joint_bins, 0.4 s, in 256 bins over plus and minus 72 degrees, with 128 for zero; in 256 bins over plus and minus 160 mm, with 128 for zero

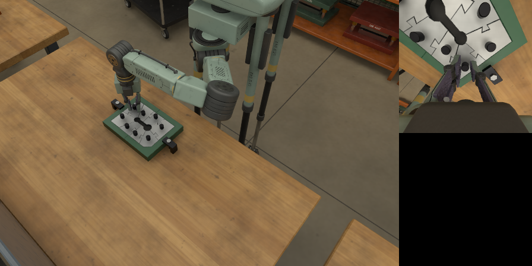R joints -43 109 73 132 -115 -90 -132, 518 -154 50, 0 0 -100, 65 -76 -1, 20. Torso joints 618. Base. Camera 1048 508 963, -49 -34 -80, -56 83 0

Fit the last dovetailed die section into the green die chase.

127 130 122 125 123 124 129 54 128 128 128 128
